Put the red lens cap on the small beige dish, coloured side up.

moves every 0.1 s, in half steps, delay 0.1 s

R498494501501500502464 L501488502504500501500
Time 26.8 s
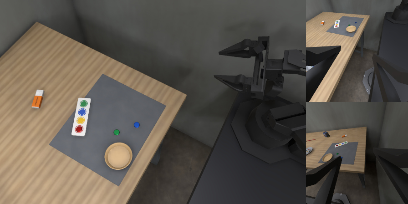C564 R543639340412539526524488596066 L484651218506552585591532474066

R489496499499496498500
R470496499500490494500
R444498495501482489500
R413498491503470484500
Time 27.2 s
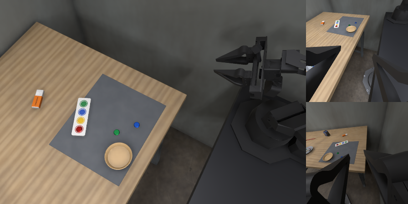C564 R542639340412541524522489597030 L484651218506552585591533474066

R386500481507462483500
R367502472508458480500
R357510467506458481500
R355516468506458481500
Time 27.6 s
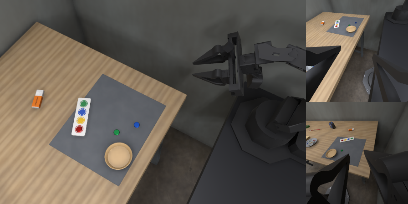C564 R526641337414550509502486599030 L484651218506552585591533474066

R357522469504458482500
R359526469502458480500
R362530470501458479500
R362534472503458478500
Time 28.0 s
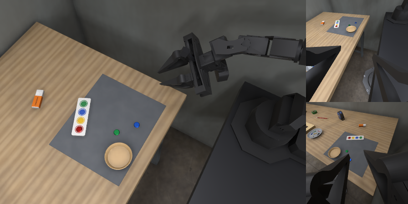C564 R505645333420559492478485596030 L484651218506552585591533474066

R365536473503458478500
R365536473504458480500
R365540473504460480500
R365544473502460480500
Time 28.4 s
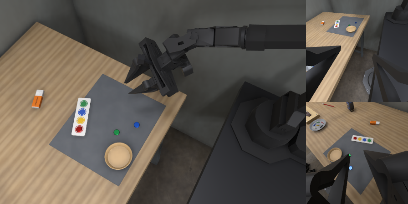C564 R485651329432569476456487589030 L484651218506552585591533474066

R369550472501462479500
R372554469501462479500
R384558467504460480500
R400558466504458480500
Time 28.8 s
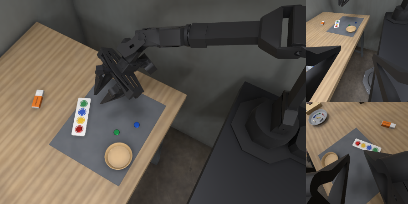C564 R468659325444576466440493580030 L484651218506552585591533474066

R422554467504460482500
R442546471504466486500
R459532478504474492500
R469518483502486499500
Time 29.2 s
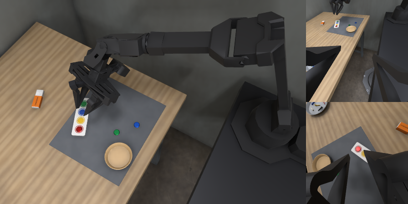C564 R455670320463582457424500565030 L484651218506552585591533474066

R477504489
R485496492
hold
hold
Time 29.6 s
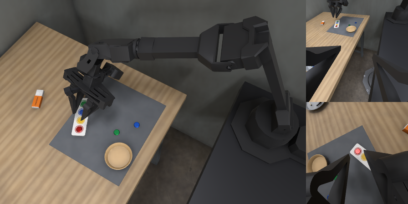C564 R452674319466583456421501561030 L484651218506552585591533474066

hold
R494512489499500503497
R498538482
R498556475501500502500
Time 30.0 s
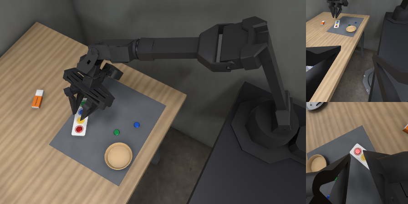C564 R452674319466583456421500561027 L484651218506552585591533474066

R498558473
R492546477
R490534482501500504500
R485518486502500506500
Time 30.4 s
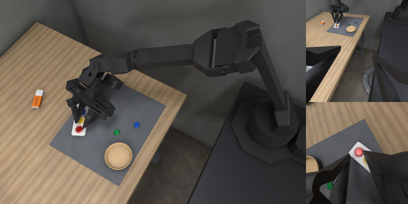C564 R452683316466583456421500561027 L484651218506552585591533474066

R480504490503500508500
R483500493
R484500495
R487498498
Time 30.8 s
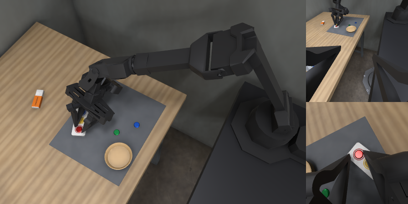C564 R451687314465583457421499561027 L484651218506552585591533474066

R487500498
R489500499499500504500
R491500499
hold
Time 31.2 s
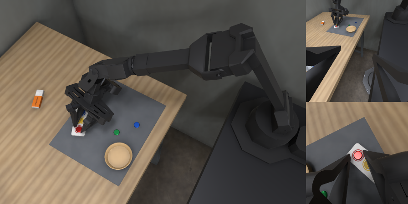C564 R450687314464583457421498561027 L484651218506552585591533474066

hold
R500510500502500499494
R507516502501500496500
R509518501503498495494
hold
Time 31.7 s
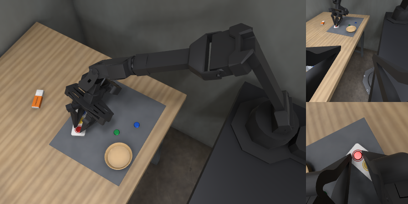C564 R450687314464583457421498561022 L484651218506552585591533474066

R509518501503498495494
hold
R510518499501498496494
hold
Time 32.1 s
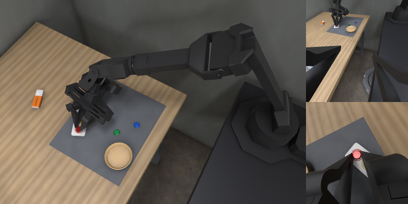C564 R450687315464583457421498562016 L484651218506552585591533474066

hold
R510518499501498496512
hold
hold
hold
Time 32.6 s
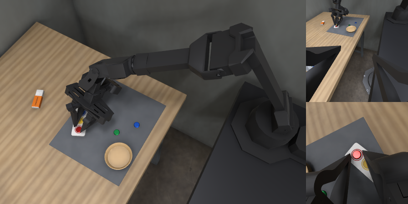C564 R450687315464583457421498562025 L484651218506552585591533474066

R508512497
R500474500503500501500
R492436503503500508500
R494422506501500510500
R492422509
R487442504499502511500
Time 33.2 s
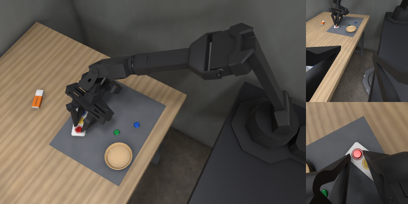C564 R451687315465583457421499562027 L484651218506552585591533474066

R485470499501502508500
R483482493
R482486491
R482492491500500506500
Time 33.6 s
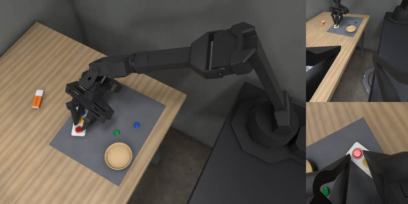C564 R451686315465583457422499562027 L484652218506552585591533474066

R485498494
R487500498
R487500498
hold
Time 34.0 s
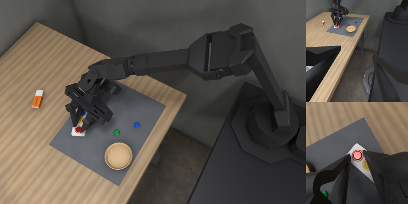C564 R450687314465583457422499562027 L484652218506552585591533474066

R489496499
R491496499499500504500
hold
hold
hold
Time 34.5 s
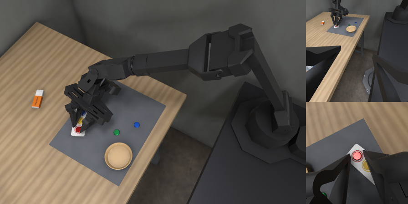C564 R449687314463582457421498562027 L484652218506552585591533474066

R503508501502500499494
R509516501503500495500
R511518503503498495494
hold
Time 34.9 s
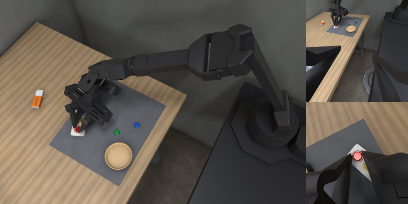C564 R449687314463582457422498562019 L484652218506552585591533474066

R511518503503498495494
hold
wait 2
R508480497502502499494
R504444494501506504500
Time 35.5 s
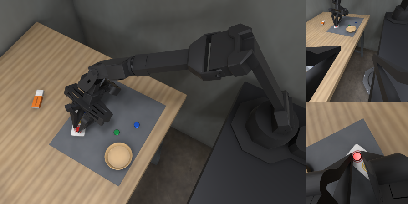C564 R449687314463582457422498562017 L484652218506552585591533474066

R508422491501508504500
R513402487502510506500
R523386480501510510500
R541386470502512512500
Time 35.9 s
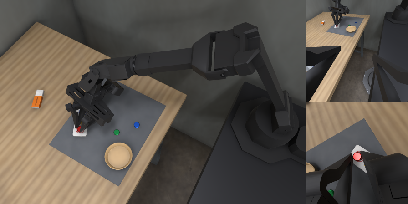C564 R451684313464584459425500566017 L484652218506552585591533474066

R563400456502512512500
R583418445502514512500
R598438438502514512500
R601454437501514510500
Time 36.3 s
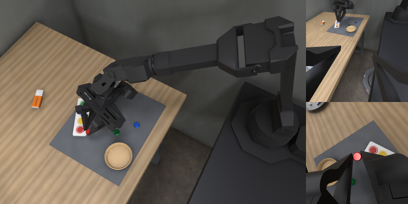C564 R461676307461584462430499571017 L484652218506552585591533474066

R595468443501512510500
R580478450501512508500
R563486462501510508500
R547488470501510508500
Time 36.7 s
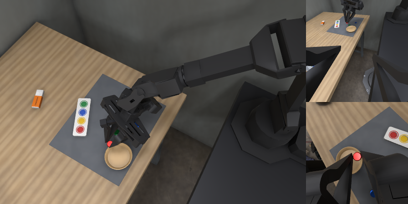C564 R475676300459584465434499575017 L484652218506552585591533474066

R529486480501504510500
R516482486
hold
hold
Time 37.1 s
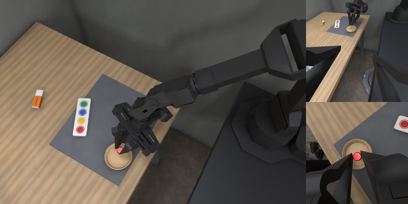C564 R482679296457584467436498577017 L484652218506552585591533474066

hold
hold
R498498494499500504500
R501526491500500500500
R501540489
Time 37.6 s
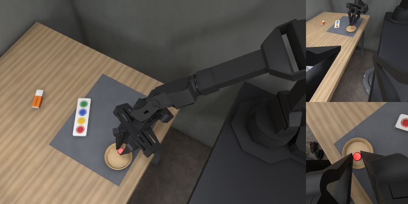C564 R482680296457584467436498577017 L484652218506552585591533474066

R499548492501500497500
R499540492
R498528494
R499518496
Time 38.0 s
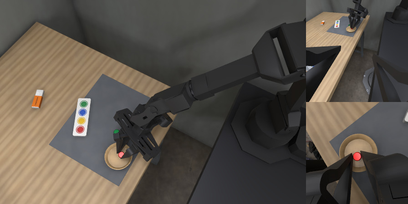C564 R482686295458585467436498577017 L484652218506552585591533474066

R499510496
R499508498
hold
hold
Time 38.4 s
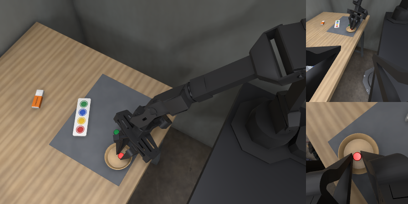C564 R481687294457584467436498577017 L484652218506552585591533474066

R502506499502500499515
hold
hold
hold
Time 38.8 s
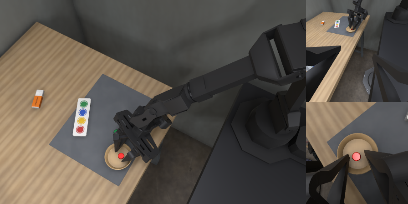C564 R481687294457584468437497578032 L484652218506552585591533474066

R501484497501498502500
R495448497498500507500
R496420501499500509500
R498398507497500511500
R505386515
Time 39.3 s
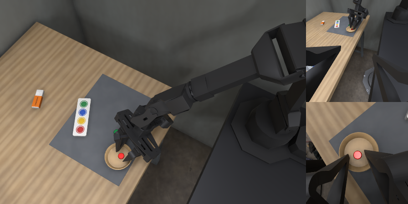C564 R483685294458585468437499578032 L484652218506552585591533474066

R523388524499500509500
R537394530
R546402531
R549412532
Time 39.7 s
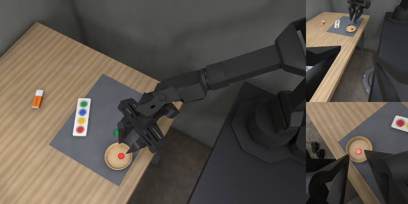C564 R485674297457584467437498578032 L484652218506552585591533474066

R545416534
R537428530
R523444520
hold
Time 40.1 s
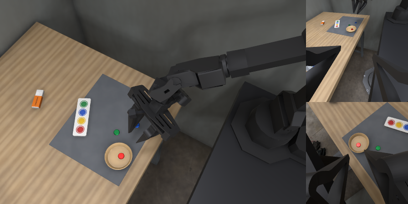C564 R493664302457584467437498577032 L484652218506552585591533474066

hold
hold
R503476503
hold
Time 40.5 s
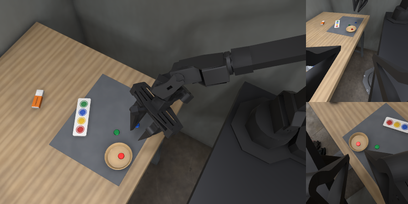C564 R493663303457584467437498577032 L484652218506552585591533474066

hold
hold
hold
hold
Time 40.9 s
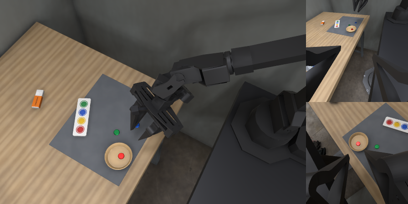C564 R494663303457584467437498577032 L484652218506552585591533474066

hold
hold
hold
hold
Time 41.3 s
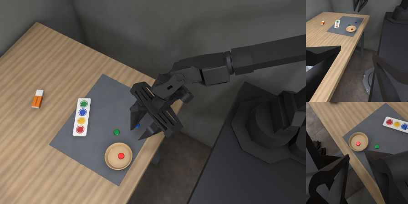C564 R494663303457584467437498577032 L484652218506552585591533474066

done
